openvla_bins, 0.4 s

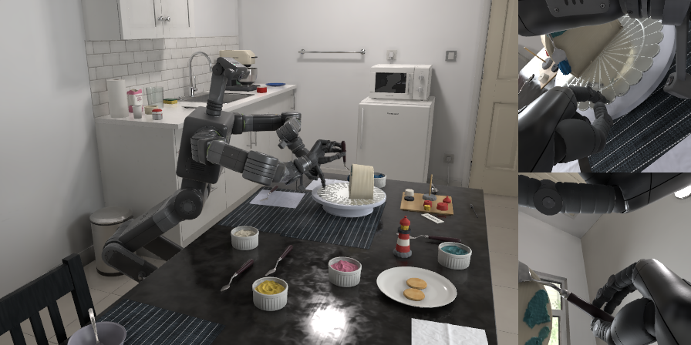R 314 -78 1732, 96 -10 -27, 13 -69 71, 9, tips 15 35 124, 24 57 125, 6 59 125, -10 43 56, -22 42 51. L 208 39 1869, 2 96 30, -90 -11 42, 0, tips 33 -78 95, 28 -110 122, 6 -40 64, -10 -38 59, -22 -38 54. Base. Camera 664, -2 -96 -29

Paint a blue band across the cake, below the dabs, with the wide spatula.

127 135 109 130 128 128 0 128 128 128 128 128 128 128 128 128 128 128 128 128 128 128 128 128 128 128 128 128 0 128 128 128 128 128 128 128 128 128 128 128 128 128 128 128 128 128 128
